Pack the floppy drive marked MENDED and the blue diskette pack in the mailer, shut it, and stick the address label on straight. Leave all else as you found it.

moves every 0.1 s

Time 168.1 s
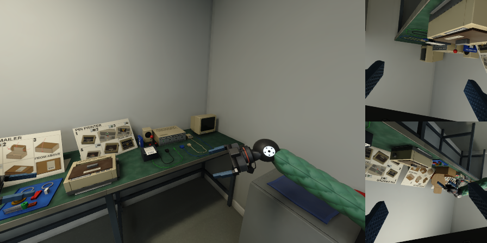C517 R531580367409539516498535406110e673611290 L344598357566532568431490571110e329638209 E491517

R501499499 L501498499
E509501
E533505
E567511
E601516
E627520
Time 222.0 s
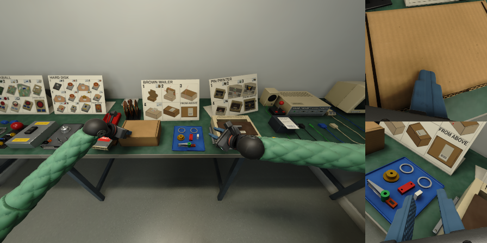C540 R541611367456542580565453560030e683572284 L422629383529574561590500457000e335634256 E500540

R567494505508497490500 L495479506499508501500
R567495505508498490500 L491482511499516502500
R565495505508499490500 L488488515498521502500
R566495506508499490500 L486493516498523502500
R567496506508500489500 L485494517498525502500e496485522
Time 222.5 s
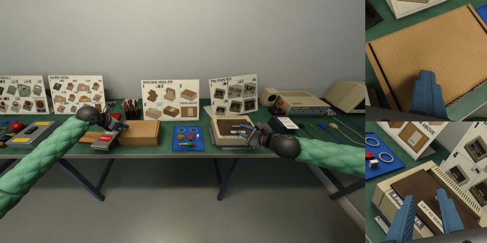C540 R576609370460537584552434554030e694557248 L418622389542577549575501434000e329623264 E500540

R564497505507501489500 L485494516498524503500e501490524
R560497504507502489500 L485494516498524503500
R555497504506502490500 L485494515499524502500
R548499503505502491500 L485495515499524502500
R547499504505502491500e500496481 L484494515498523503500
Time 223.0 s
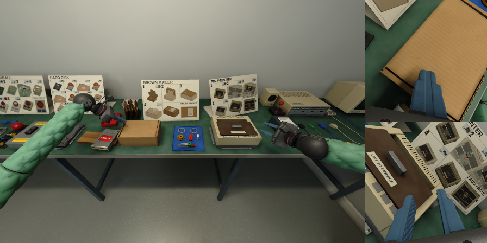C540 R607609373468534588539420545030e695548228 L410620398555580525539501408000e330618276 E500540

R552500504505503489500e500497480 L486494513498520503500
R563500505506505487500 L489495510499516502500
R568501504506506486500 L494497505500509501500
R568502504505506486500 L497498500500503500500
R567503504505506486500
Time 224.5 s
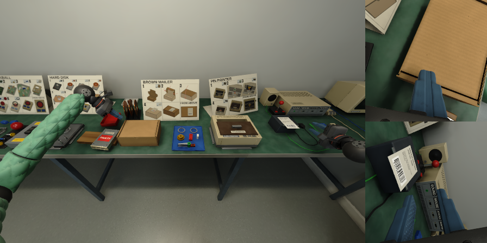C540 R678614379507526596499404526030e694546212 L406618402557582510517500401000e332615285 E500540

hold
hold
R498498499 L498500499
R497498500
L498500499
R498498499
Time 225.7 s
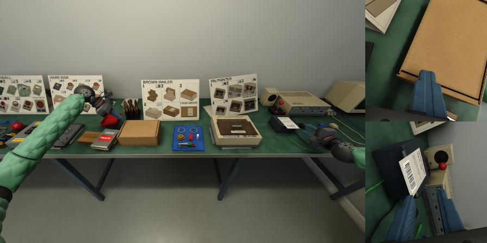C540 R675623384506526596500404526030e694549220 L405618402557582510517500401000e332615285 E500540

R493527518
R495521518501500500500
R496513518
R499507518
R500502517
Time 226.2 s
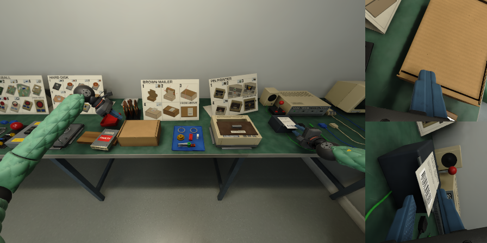C540 R674632394506525597500403525030e695553233 L405618402557582510517500401000e332615285 E500540

R500500516
R500499509
hold
hold
hold
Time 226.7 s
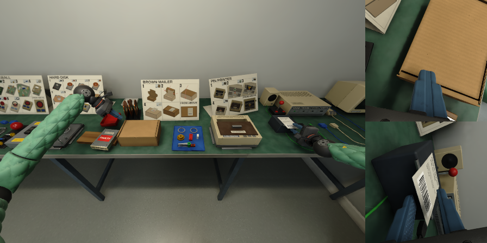C540 R674632398506525596500403526030e695554237 L405618402557582510517500401000e332615285 E500540

hold
R499498499500500500470
hold
hold
hold
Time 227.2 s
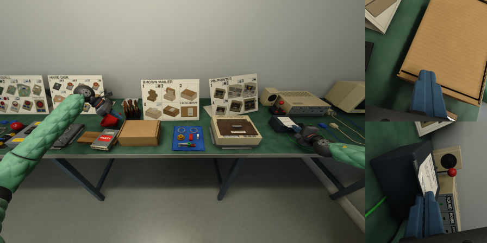C540 R674632398506525597500403525000e695554237 L405618402557582510517500401000e332615285 E500540

R499499499
R499492498 L499499499
R499484496
R499475492
R498470489
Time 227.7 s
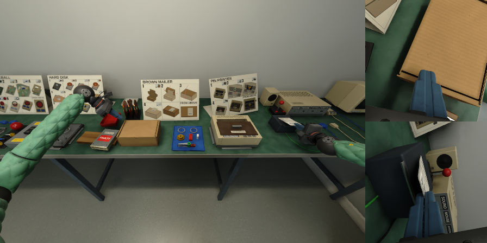C540 R674625396506525596500403526000e695553234 L405618402557582510517500401000e332615284 E500540

R492467488
R483467489
R467472492
R451476496
R443480498
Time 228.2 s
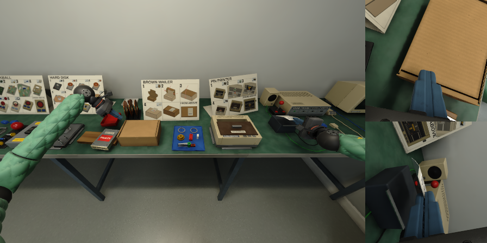C540 R658611393506526596500403526000e695550228 L405618402557582510517500401000e332615285 E500540

R442482498
R442484497
R441485497
R440486498
R440488498
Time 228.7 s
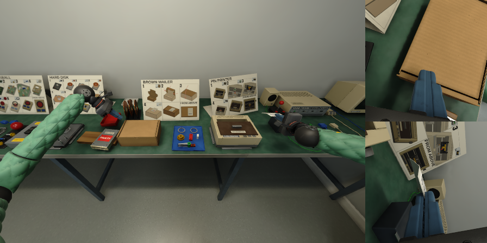C540 R628604392506525597500403525000e695553238 L405618402557582510517500401000e332615285 E500540

R439490498e496509542 Le504502504
R439491497e494509547
R438491498e491510553
R438495497e489511556
R440496497
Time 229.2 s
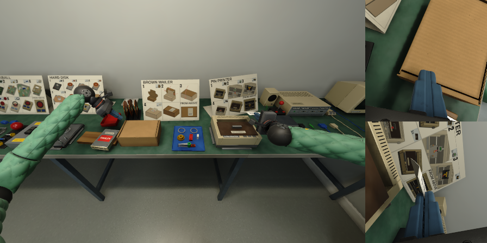C540 R597601391506525597500403525000e692558260 L405619402557582510517500401000e333616285 E500540

R439497497
R441499498
R439500497499499500500e473514565
R440501497e469514565
R440501497e464516565
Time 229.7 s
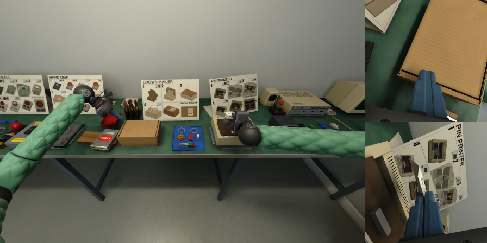C540 R566601390506526596499403526000e681564290 L406618402557582510517500401000e333616284 E500540

R439503497e459519565
R443503497e456518560
R450503497e460515551
R459502498
R459503498
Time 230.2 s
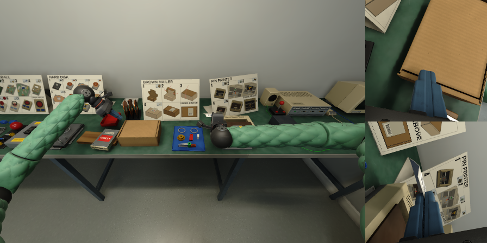C540 R539604389506526596499403526000e662573318 L406619401557582510517500401000e333615284 E500540

R453504497e454517542
R447505497e447517544
R443505498e442518543
R441506498e440519540
R442506497e440518535
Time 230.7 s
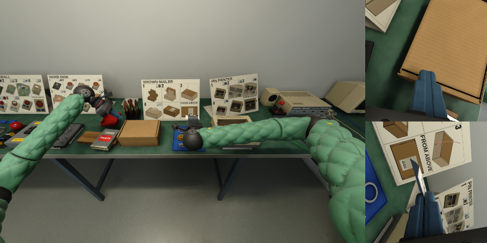C540 R510607388506526596499403526000e635581340 L406619401557582510517500401000e333615284 E500540

R443506496e439516531
R442506496e437515528
R442506497e438517523
R442505497e438516519
R442505497e438512517
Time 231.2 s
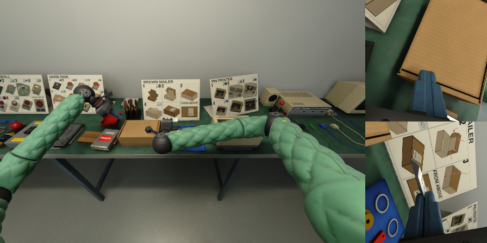C540 R480611387506526596499403526000e603590353 L406619401557582510517500401000e334615284 E500540

R442505497e439510514
R443504497e439511510
R442503497e438510507
R442502497e439509504
R444501497e442506502
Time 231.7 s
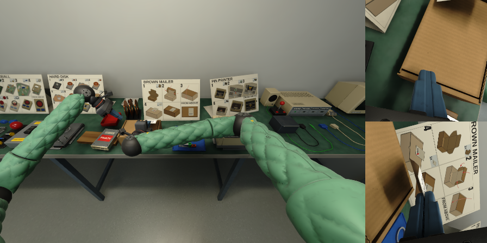C540 R449614386506526596499403526000e572594358 L407619401557582510517500401000e334615284 E500540

R453501497
R466500497
R483499498
R495498499
hold
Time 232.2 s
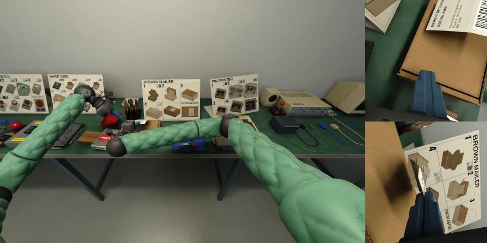C540 R437614386506526596500403526000e557595358 L407618401557582510517500401000e335615284 E500540

hold
hold
hold
R501499498
R503499498
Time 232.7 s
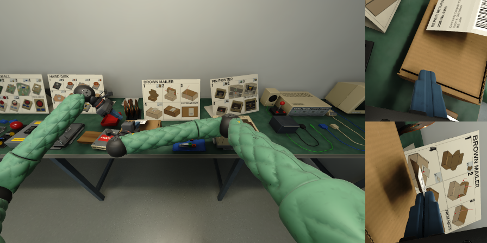C540 R437614385506526596499403526000e557595358 L407619401557582510517500401000e334615284 E500540

hold
R502498499
hold
hold
R501507498 L514499500
R501515497501500500500 L528501501
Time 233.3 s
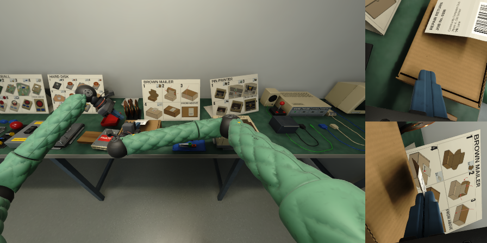C540 R437616385506526596499403526000e558596358 L411619401557581510517500402000e335616285 E500540

R502518497 L538502501500500501500
R502516497 L540502501500499501500
R501514496e496507497 L541501501
R501512495 L538504501
R501511495 L533507501
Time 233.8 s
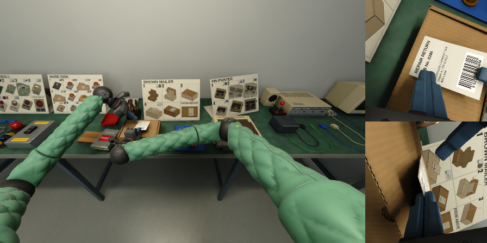C540 R437625384506525597499403525000e557600356 L430621402556582510518500402000e343621293 E500540

R501509496 L526512500
R500505497 L521514499
L515515499
R501499498 L509514499
L504511499
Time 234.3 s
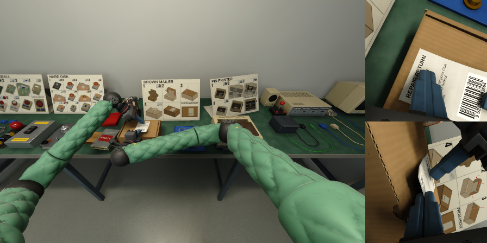C540 R437627383506525597499403525000e557602356 L438629403556582510518500402000e348626294 E500540

L502506498
hold
hold
hold
R501498498500500499512
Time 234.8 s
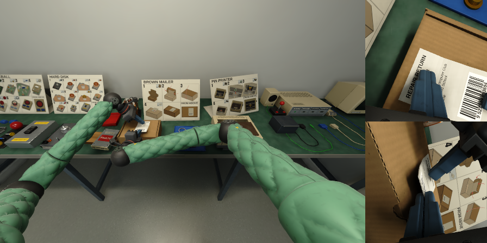C540 R437627383505525597500403525000e557602356 L438629403557582511518501402000e348626294 E500540

hold
hold
R501498499
R501497494
R500494484
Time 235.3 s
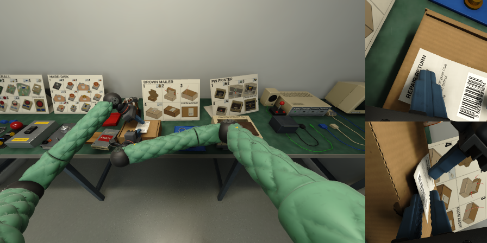C540 R437627382506525597499403525012e556602356 L438629403557582511518501402000e348627294 E500540

R501490475498498500500 L502500499
R504485470495494500500e506498501 L501493499
R510482471492490500500e518493503 L502490491
R513479472490487500500 L502490479
R515479474488486499540 L501496473
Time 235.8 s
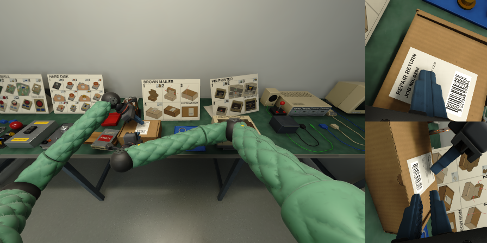C541 R441619367491537592493407537012e563600356 L438627397556582511518500402000e346626292 E500540

R514480474488485499540 L501501478
R513480476489486499540 L501505487
R512483479490488500540 L501509495
R509487484492491500540 L500508498
R504494491496495500532
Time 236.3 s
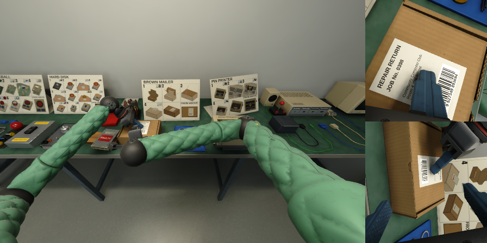C540 R446611357473553581483415550108e576598357 L438630393557582511518500402000e343627287 E500540

Re503496501
R500499499
L501499499
L501493499
L501489492
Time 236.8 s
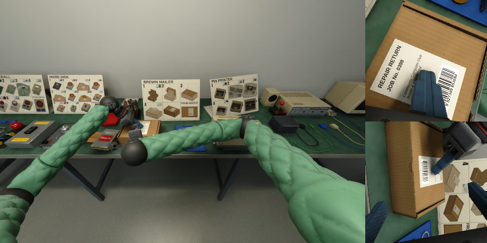C540 R446611357473553580483415550110e577596357 L438628393557582510518500402000e343626287 E500540

L501490479
L501496473
L501501478
L501505487
L501509494
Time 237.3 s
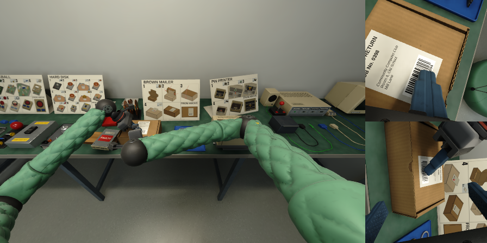C540 R446611357473553580483415550110e577597358 L438629384556582511518500402000e339625281 E500540

L501508499
hold
hold
hold
L498489499
L493477500500499501500
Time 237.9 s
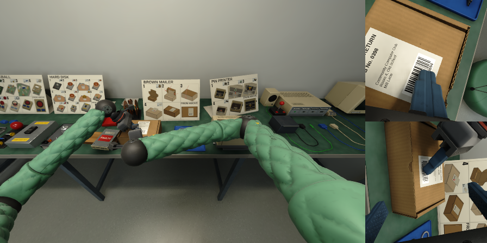C540 R446612357473553580483415550110e577597357 L437628384556582510518500402000e339625281 E500540

L478471501500499502500
L463475500499498503540
L454478500499498504540
L452478501499497504540
L453479502499497503540e485481491
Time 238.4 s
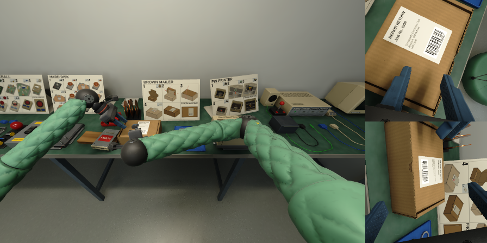C540 R446611357473553580483415550110e577596357 L416616385551585511522500403051e330614277 E500540

L452479502499498504540e486482491
L452479502500498504540
L454479501500498504529
L460482501499498503500
L469486500499498502500
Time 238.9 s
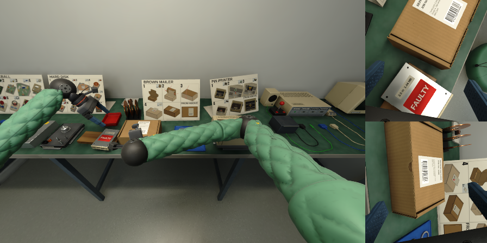C540 R446611357473553580483415550110e578596357 L393606386546588512526500403110e322602271 E500540

L482491500
hold
L501498499500500501500
L502498499
hold
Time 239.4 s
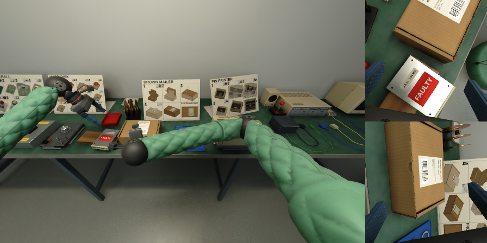C540 R446611357473553580483415550110e578596357 L390605387545588512527500404110e320600270 E500540

hold
hold
hold
hold
hold
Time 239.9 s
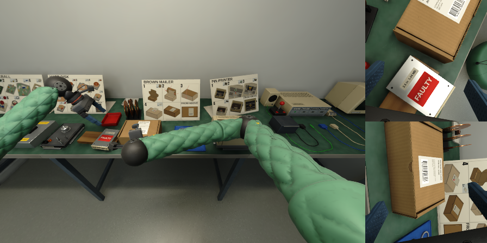C540 R446611357473553580483415550110e578596357 L390605387545588512527500404110e320600270 E500540

hold
hold
hold
hold
hold
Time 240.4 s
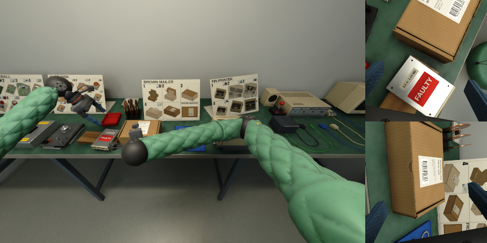C540 R446611357473553580483415550110e578596357 L390605386545588512527500404110e320600270 E500540

done
